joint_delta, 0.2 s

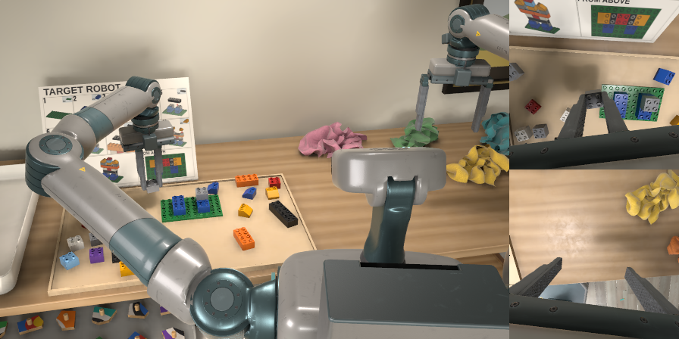R joints 134 29 -121 71 -53 97 -146, 654 -259 260, 0 0 -100, 0 -100 0, 128. L joints 124 57 -120 84 107 -91 48, 623 488 83, 0 1 -100, 43 -90 -1, 30. Torso joints 446. Base. Camera -571 167 859, 85 3 -52, 5 -100 1

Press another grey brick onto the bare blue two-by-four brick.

L493472513552518517475470 B500500500
